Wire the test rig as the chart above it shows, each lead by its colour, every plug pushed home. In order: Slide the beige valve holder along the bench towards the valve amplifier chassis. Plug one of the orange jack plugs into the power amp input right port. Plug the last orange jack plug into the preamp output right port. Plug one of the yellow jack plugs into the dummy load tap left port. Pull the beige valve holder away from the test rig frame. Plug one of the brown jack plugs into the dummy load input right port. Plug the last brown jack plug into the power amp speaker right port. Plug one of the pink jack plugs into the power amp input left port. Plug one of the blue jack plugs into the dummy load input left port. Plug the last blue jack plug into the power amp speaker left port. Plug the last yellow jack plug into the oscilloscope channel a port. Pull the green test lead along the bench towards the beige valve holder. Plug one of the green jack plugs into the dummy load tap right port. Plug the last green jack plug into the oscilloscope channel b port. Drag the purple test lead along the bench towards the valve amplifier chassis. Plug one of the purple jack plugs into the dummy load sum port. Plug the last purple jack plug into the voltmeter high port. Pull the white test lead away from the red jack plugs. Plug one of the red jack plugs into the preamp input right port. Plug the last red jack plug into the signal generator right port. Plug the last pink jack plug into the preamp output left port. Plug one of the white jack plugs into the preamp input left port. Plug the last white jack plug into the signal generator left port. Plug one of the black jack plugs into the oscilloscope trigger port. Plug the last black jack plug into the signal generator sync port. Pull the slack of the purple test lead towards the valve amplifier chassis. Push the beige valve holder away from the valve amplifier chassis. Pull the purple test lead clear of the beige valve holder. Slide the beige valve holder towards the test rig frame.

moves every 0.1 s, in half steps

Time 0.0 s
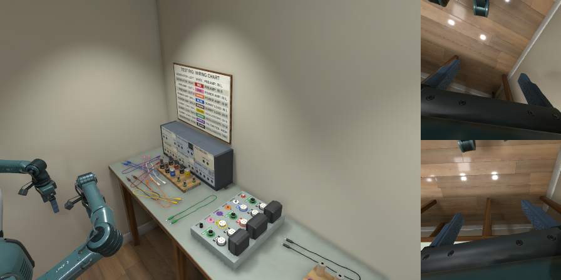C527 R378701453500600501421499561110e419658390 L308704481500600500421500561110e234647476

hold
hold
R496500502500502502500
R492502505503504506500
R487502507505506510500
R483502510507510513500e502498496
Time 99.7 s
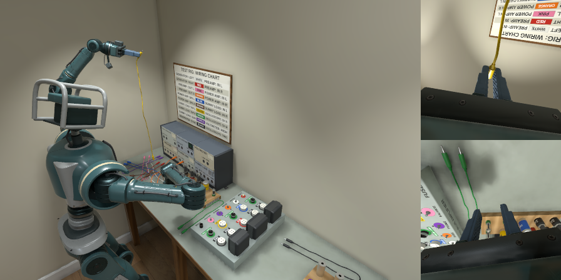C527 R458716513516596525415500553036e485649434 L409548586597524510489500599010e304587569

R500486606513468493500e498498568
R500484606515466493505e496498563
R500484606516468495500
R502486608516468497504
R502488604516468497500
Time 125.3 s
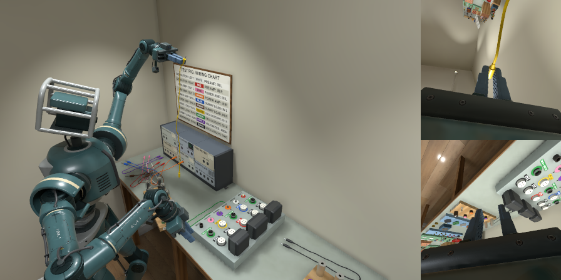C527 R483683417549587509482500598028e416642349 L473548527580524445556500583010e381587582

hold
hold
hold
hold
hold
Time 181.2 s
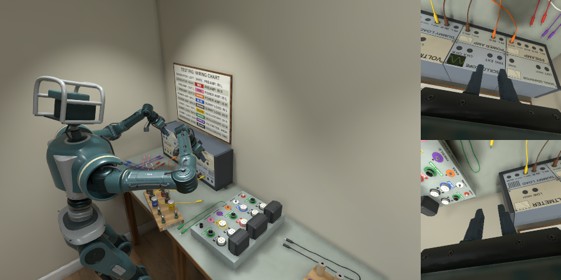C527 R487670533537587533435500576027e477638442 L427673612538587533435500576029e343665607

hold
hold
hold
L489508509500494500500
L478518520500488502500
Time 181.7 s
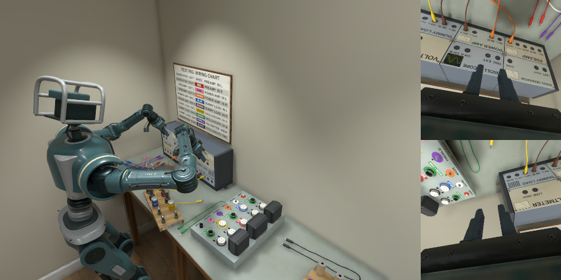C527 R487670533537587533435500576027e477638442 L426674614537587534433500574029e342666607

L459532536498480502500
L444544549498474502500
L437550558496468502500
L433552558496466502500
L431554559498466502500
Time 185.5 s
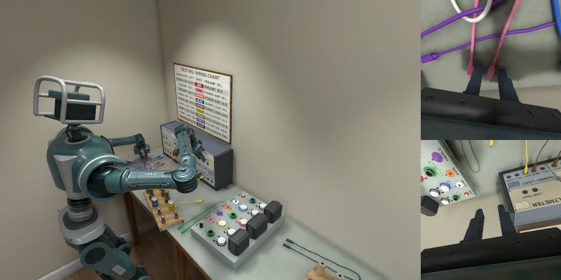C527 R487670533537587533435500576027e477638442 L368747666494592539401500485024e311683600

hold
L504502500
hold
hold
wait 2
L502490496
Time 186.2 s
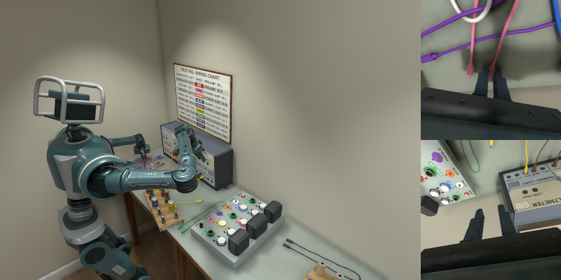C527 R487670533537587533435500576027e477638442 L368747666494592539401500485011e311683600

L503472492e489484507
L503448484500502500500
L504430476500506500500
L508428461500512500500
L513432449498518500500
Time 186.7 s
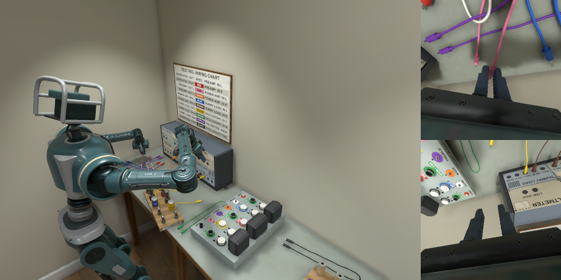C527 R487670533537587533435500576027e477638442 L370732660497592539400501490011e305677602

L516438438498524502500
L520442432500528502500
L522444430500528500500
L522444430498528500500
L530450431498530500500
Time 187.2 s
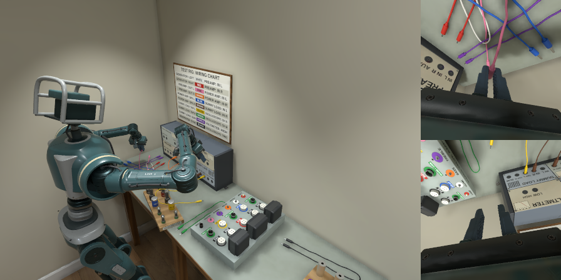C527 R487670533537587533435500576027e477638442 L375716641506592539401500515011e298671602

L540460434500530500500
L552472435500532500500
L565482438498532500500
L573486437498532500500e553520507
L573490439500532500500e557518507
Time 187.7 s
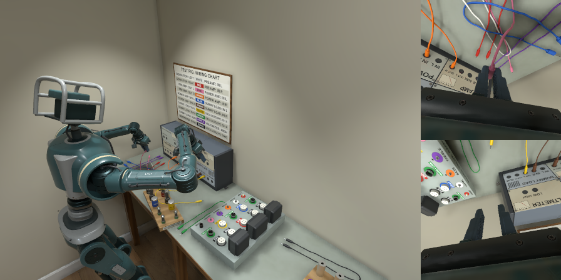C527 R487670533538587533435500576027e477637442 L390708623517592535410500544011e306674604

L571494445500532500500
L570500455500530500500
L570516479498526500500
L571534506498522500500
L571548528500520498500
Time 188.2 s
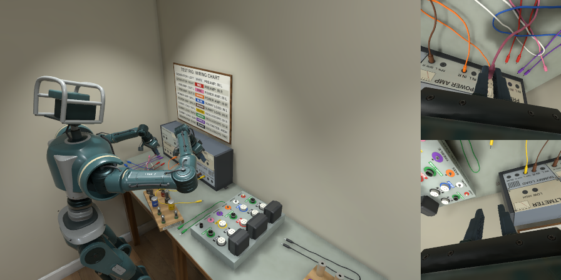C527 R487670533538587533435500576027e477638442 L410711615525592529425500567011e323679604

L570556540500516498500
L564558542500514500500
L556556539500512500500
L543552532500508498500
L530546525
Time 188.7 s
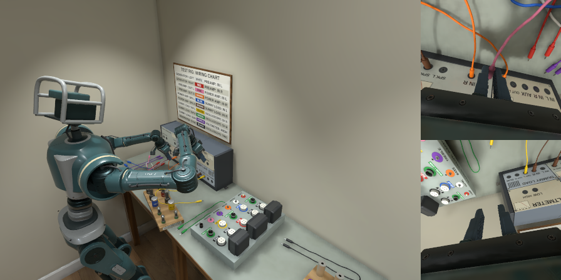C527 R487670533537587533435500576027e477638442 L426726624529593525435500576011e336683601

L522542522
L518538518
L513528513
L509516507
L504508504
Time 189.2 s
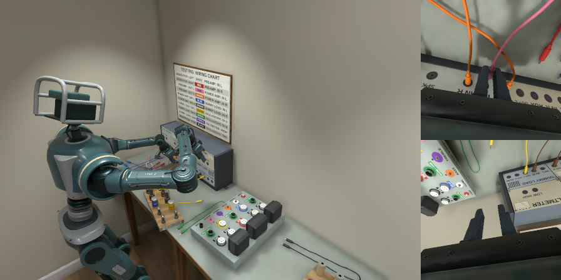C527 R487670533537587533435500576027e477638442 L431735629529592525435500576011e341685598

hold
hold
hold
L504498502
L511496505502502500500
L515496509504502500500
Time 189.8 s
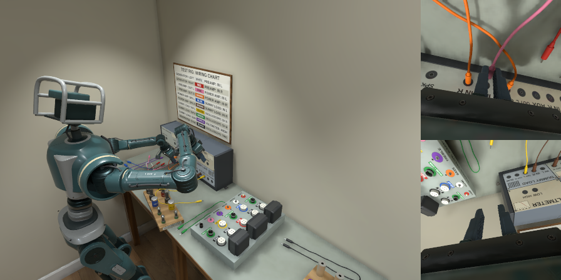C527 R487670533537587533435500576027e477638442 L432734629530592525435500576011e342684598

L517496510504502498500
L519496512
L517498514
L517500514
L519502514
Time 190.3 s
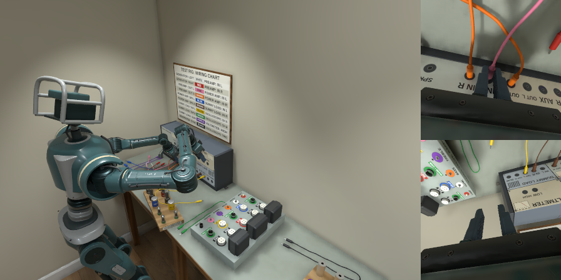C527 R487670533538587533435500576027e477638442 L436734633530592527436499577011e347683598

L520502516
L519502514
hold
L513502509
L513502509
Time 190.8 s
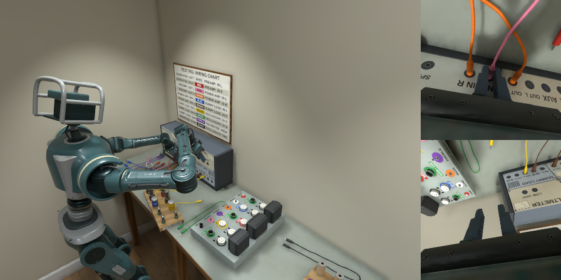C527 R487670533538587533435500576027e477638442 L438734634529592526436499577011e350682597

hold
hold
L515502511
L519502514
hold
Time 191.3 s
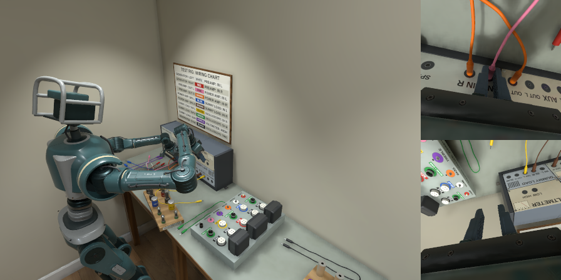C527 R486670533538587533435500576027e477638442 L438734634529592526436499577011e351682597

L522502516
hold
hold
L509502505
L500502498
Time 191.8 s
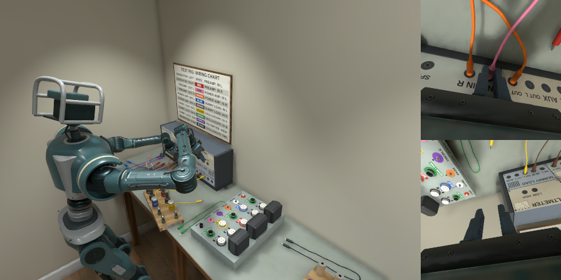C527 R487670533538587533435500576027e477638442 L438734634529592526436499577011e350682597

L498500496
L500500496500500498514
hold
hold
hold
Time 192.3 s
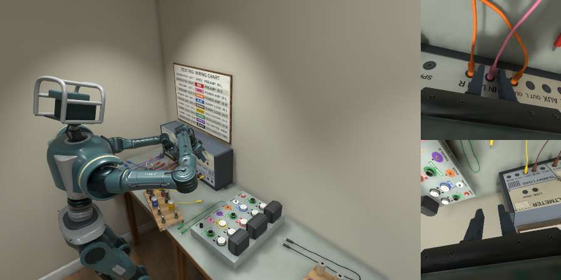C527 R487670533537587533435500576027e477638442 L438734633530592526436499577025e349683597

L498500500
L496494496e493494507
L491486493500500502500
L487474489
L481464486498500504500
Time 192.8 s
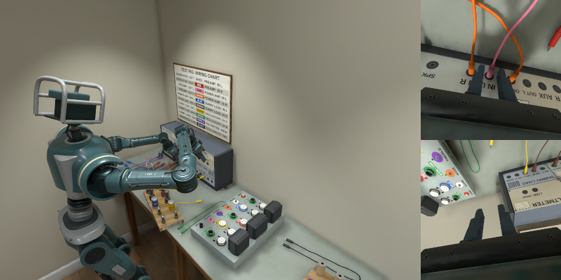C527 R487670533537587533435500576027e477638442 L436731632530592526436499577025e346682599

L474452480
L472442477498500502500
L469434473
L469428473
L474420478
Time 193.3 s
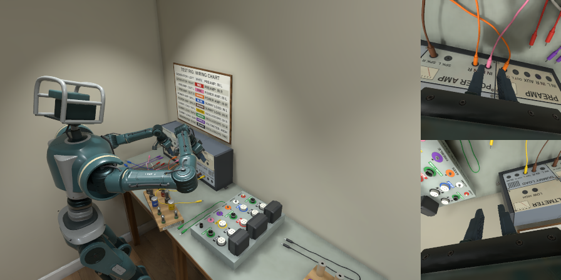C527 R487670533537587533435500576027e477638442 L428714625528593526436498577025e339678603

L480418482
L489436487
L493458493
L496478498
hold
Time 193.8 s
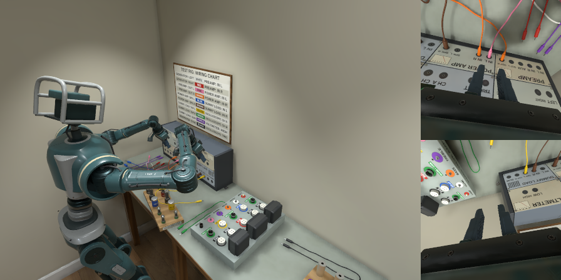C527 R487670533537587533435500576027e477638442 L424699622528593525436498577025e338674605

hold
L502500500
hold
hold
L490504503500496500500
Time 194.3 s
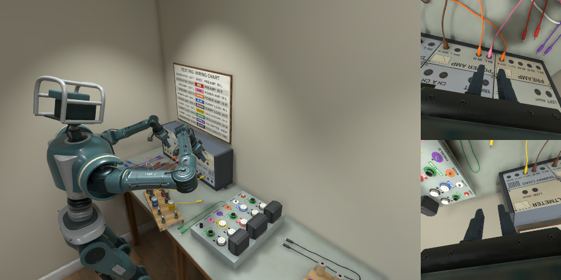C527 R487670533537587533435500576027e477638442 L424699622528593525435498576025e338674605

L478506504500488500500
L463510507500478500500e472500505
L451512511500472500500
L443514513500468500500
L439516514500466500503
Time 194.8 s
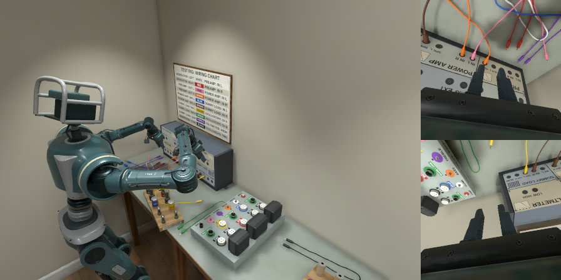C527 R487670533537587533435500576027e477638442 L412703625521593531419499558025e330675606

L437516512500464500500
L437516512500464500500
L437516512500464500500
L439516512500466500500
L439516512500466500500
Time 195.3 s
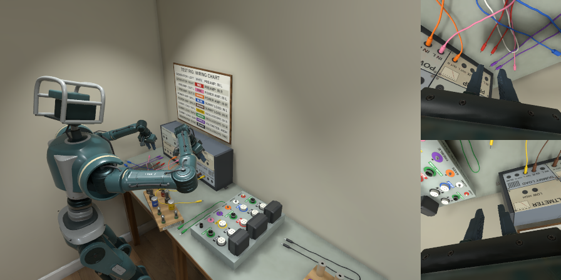C527 R487670533537587533435500576027e477638442 L395707628510593537404499528028e317676605

L437516512500464502500
L437516512500464502500
L439516512502466500500
L439516512502466500500
L439514510500464500500
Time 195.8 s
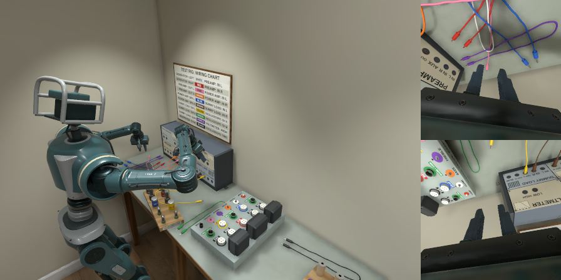C527 R487670533537587533435500576027e477638442 L377712632497592539400499494028e306675603

L437516510500464500500
L437516510500464500500
L439516510500466500500e465480495
L439514510500466500503
L439514510502464500500
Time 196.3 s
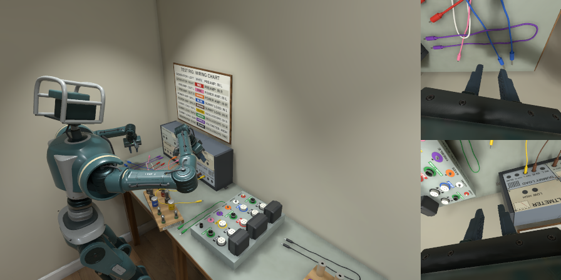C527 R487670533537587533435500576027e477638442 L360716634485592535408500461031e295671601

L439514510502464500500
L439516510500466500500
L441518510500466500500
L446524507500470500500
L456534506500476502500
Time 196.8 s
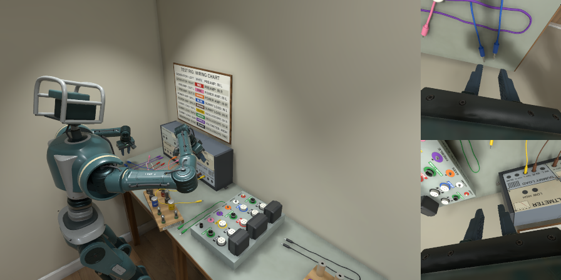C527 R487670533537587533435500576027e477638442 L344722637474592529424500435031e287666599

L474546504500484502500
L488554503500492500500
L494546501
L498532500
L500518500
